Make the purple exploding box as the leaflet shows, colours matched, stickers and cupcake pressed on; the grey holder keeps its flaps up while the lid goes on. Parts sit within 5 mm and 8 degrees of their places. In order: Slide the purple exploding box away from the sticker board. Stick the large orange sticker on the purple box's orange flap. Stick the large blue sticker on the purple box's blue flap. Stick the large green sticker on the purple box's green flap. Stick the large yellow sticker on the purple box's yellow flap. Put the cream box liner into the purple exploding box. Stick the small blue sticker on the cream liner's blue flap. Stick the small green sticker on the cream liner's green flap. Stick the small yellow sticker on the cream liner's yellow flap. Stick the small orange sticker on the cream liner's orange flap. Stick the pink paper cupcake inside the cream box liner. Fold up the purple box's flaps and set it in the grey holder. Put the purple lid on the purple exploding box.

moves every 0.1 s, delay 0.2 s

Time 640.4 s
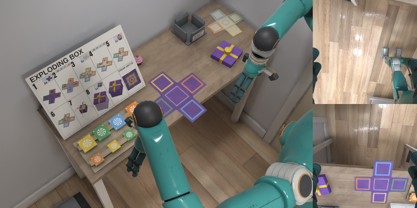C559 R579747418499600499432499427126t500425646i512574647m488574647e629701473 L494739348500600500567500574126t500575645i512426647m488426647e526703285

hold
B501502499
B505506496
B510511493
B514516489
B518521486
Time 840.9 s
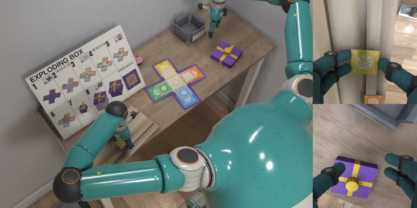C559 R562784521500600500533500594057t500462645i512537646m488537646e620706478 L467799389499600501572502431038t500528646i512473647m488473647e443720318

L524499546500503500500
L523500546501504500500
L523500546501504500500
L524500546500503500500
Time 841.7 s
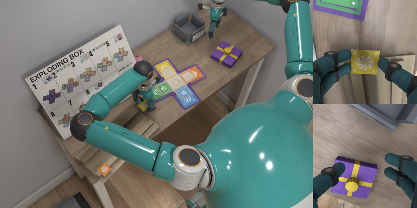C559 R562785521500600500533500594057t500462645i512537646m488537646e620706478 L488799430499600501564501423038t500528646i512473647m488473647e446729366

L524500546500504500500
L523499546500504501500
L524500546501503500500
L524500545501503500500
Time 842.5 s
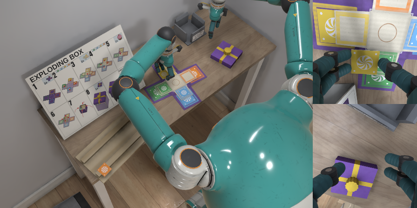C559 R562785521500600500533500594057t500462645i512537646m488537646e620706478 L508799470500600501555501417038t500528646i512473647m488473647e474733402

L507512515501501500500
L504507509
hold
hold
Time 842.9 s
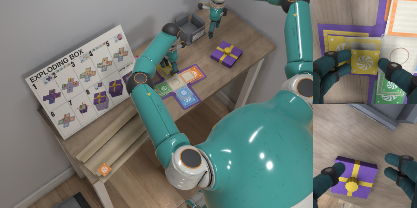C559 R562785521500600500533500594057t500462645i512537646m488537646e620706478 L512804479500600501554501416038t500528646i512473647m488473647e485737409

hold
hold
L499503500
L499506500500501500500
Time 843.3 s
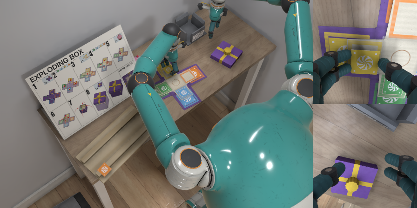C559 R562784521500600500533500594057t500462645i512537646m488537646e620706478 L512805479499600502554502416038t500528646i512473647m488473647e486737409

L499508501
L500507501
L500506500
L500505500
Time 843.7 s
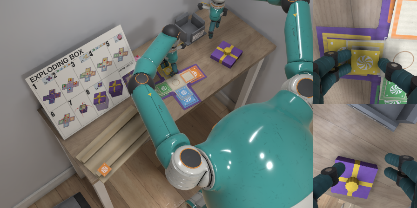C559 R562785521500600500533500594057t500462645i512537646m488537646e620706478 L512807479499600502553502415038t500528646i512473647m488473647e486738409

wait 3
Lt500499500m500501500
Lt500501500i500499500m500499500
Lt500503500i500497500m500497500
Lt500504500i500496500m500496500
Lt500504500i500496500m500496500
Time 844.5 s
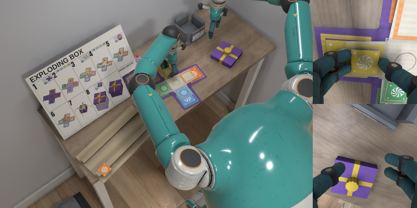C559 R562785521500600500533500594057t500462645i512537646m488537646e620706478 L512808479499600502553502415038t500528646i512473647m488473647e486739409

Lt500504500i500496500m500496500
Lm500498500
Lt500503500i500499500
L500498499
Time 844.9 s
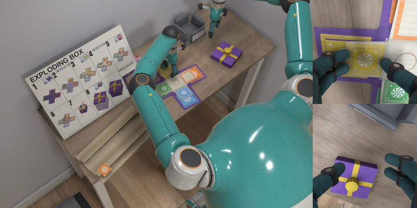C559 R562785521500600500533500594057t500462645i512537646m488537646e620706478 L512808479499600502553502415045t500531645i512469647m488469647e486739409

L500496500
hold
L500499500t500499500
hold
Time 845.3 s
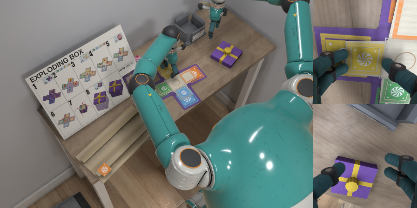C559 R562785521500600500533500594057t500462645i512537646m488537646e620706478 L512808479499600502553502415049t500534645i512468646m488468647e486739409

hold
L507499492496501498500m500501500
L514498484492501496500
L511502488494501497500
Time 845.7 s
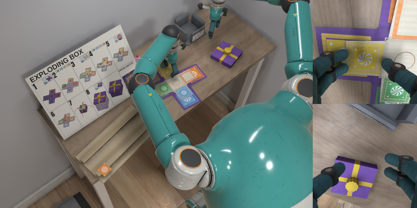C559 R562784521500600500533500594057t500462645i512537646m488537646e620706478 L512807479500600501553501415048t500533645i512468646m488468647e486739409

L504506496
L501505500
hold
L500500500m500499500
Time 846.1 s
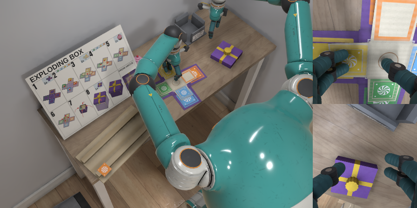C559 R562784521500600500533500594057t500462645i512537646m488537646e620706478 L516808475503600495552494415047t500533645i512469646m488469646e487739409

L501497499
L503497494
L505498490
L504503493
L501507498
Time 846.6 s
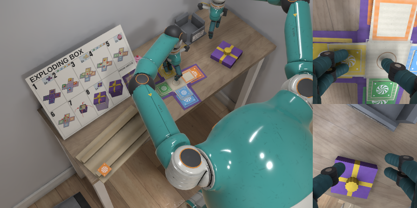C559 R562785521500600500533500594057t500462645i512537646m488537646e620706478 L516807474503600494551493415048t500533645i512468646m488468646e486739409

L501506500
hold
L500500499
L500495500499500499500
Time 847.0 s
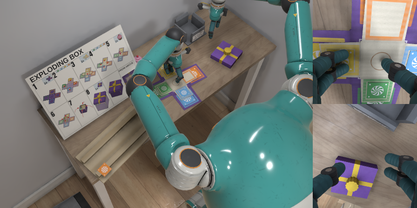C559 R562784521500600500533500594057t500462645i512537646m488537646e620706478 L517808472503600495552494415047t500533645i512469646m488469646e485739408

L500487500i500500501m500500501
L501481500
L500487500
L500495500
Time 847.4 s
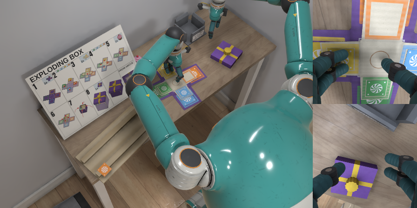C559 R562785521500600500533500594057t500462645i512537646m488537646e620706478 L518805472504600494552493415048t500533645i512468647m488468646e484738408

hold
hold
L489492484501498501500
L479484467501496501500
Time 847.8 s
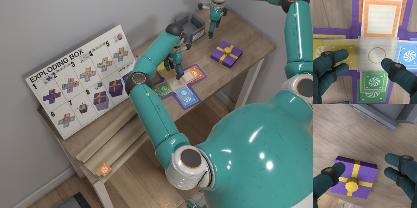C559 R562785521500600500533500594057t500462645i512537646m488537646e620706478 L518802472504600494552493415048t500533645i512468647m488468647e484736408

L473488459501495500500
L472496456500496500500e458491466
L472500455500496500500
L472501455500497500500
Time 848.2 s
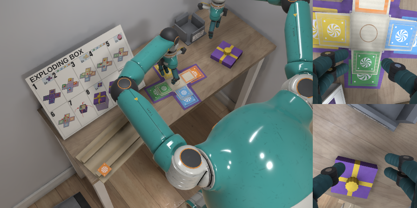C559 R561784521500600500533500594057t500462645i512537646m488537646e620706478 L510797460503600496556495417048t500533645i512468647m488468647e470733399

L472501455500497500500
L472500455500496501500
L472501455500496501500
L472501456499497500500
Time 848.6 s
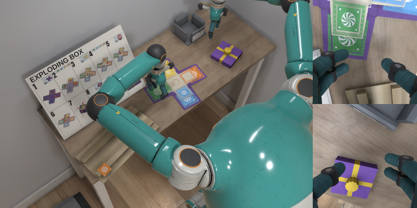C559 R562785521500600500533500594057t500462645i512537646m488537646e620706478 L498797440503600497560496420048t500533645i512468647m488468647e454730381

L472500456499497500500
L473500456500497500500e485491450
L473501456500497500500e489490449
L473501456500497500500e493488446
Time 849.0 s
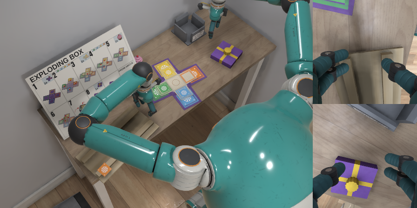C559 R562785521500600500533500594057t500462645i512537646m488537646e620706478 L486797420502600498564497423048t500533645i512468647m488468647e444728360

L472500455500497501500e497490444
L472500456500497501500e502488445
L473502456499496500500
L473500456500496500500
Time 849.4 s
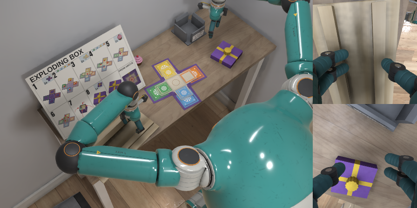C559 R561784521500600500533500594057t500462645i512537646m488537646e620706478 L474797401502600499568498427048t500533645i512468647m488468647e441723336

L473500455500497500500
L473500456500497500500
L474502459500497500500
L476504462500497501500
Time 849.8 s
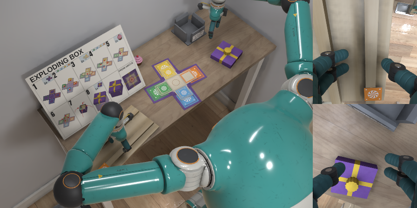C559 R562784521500600500533500594057t500462645i512537646m488537646e620706478 L462797381501600499572499430048t500533645i512468647m488468647e446717311

L481506469500497501500
L486508477500498500500
L492506488
hold
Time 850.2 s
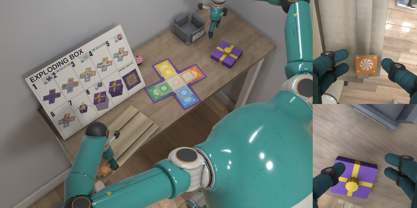C559 R562784521500600500533500594057t500462645i512537646m488537646e620706478 L452799364500600500575500434048t500533645i512468647m488468647e455711295

hold
L500500500
L500501500
L500506500501498501500
L500511501501497501500
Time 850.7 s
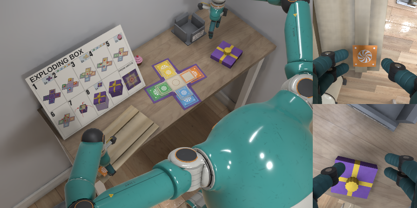C559 R562785521500600500533500594057t500462645i512537646m488537646e620706478 L450800361500600500575500434048t500533645i512468647m488468647e457710293

L500512501501498501500
L500509501
L501504500
hold
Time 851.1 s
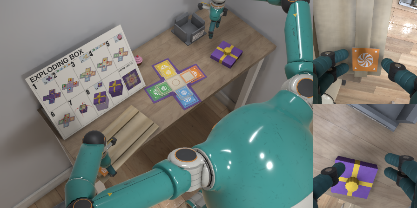C559 R562785521500600500533500594057t500462645i512537646m488537646e620706478 L450804361499600501577501436048t500533645i512468647m488468647e456711294

hold
hold
Lt500495500i500506499m500506499
hold
Lt500495500i500505500
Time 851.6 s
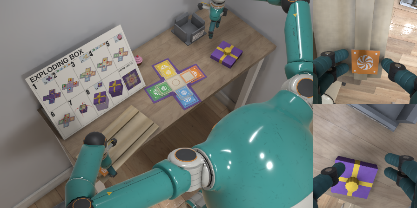C559 R562784521500600500533500594057t500462645i512537646m488537646e620706478 L450805361499600501577502436048t500533645i512468647m488468647e455711295

Lt500499500i500501500m500501500
Lt500499500i500501500m500501500
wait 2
L500498500
L500496500
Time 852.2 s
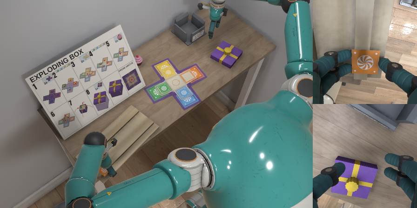C559 R562785521500600500533500594057t500462645i512537646m488537646e620706478 L450805361499600501577502436039t500529646i512473647m488473646e455711295

L500493500
L500490500
L500487500
L500489500
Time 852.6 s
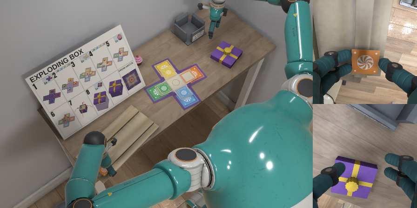C559 R562785521500600500533500594057t500462645i512537646m488537646e620706478 L450803361499600501577502436038t500529646i512473647m488473646e456710294

hold
hold
hold
L513499518500502500500
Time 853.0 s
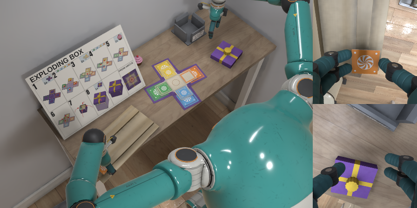C559 R562784521500600500533500594057t500462645i512537646m488537646e620706478 L450799361499600501577502436038t500529646i512473647m488473646e457709293

L526499535500505500500
L531499542500505501500
L532499543500504501500
L532499543500504500500e478517551
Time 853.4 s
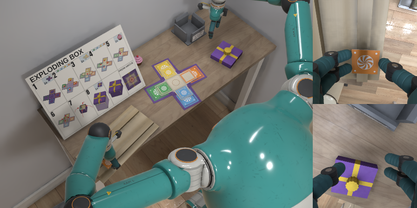C559 R562784521500600500533500594057t500462645i512537646m488537646e620706478 L455799368499600501575502434038t500529646i512473647m488473646e453712299

L532500543500503500500
L531500543500503500500
L532500543500503500500
L532499543501504500500
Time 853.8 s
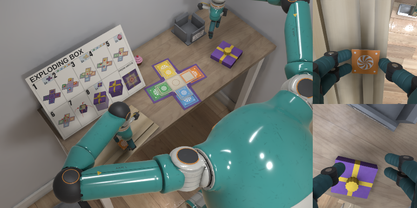C559 R562784521500600500533500594057t500462645i512537646m488537646e620706478 L470799388499600501571502429038t500529646i512473647m488473646e442720321

L532500543501504500500e503510558
L532500543501503500500e508507557
L532499543500503500500e512507555
L532499543500504500500e518507555
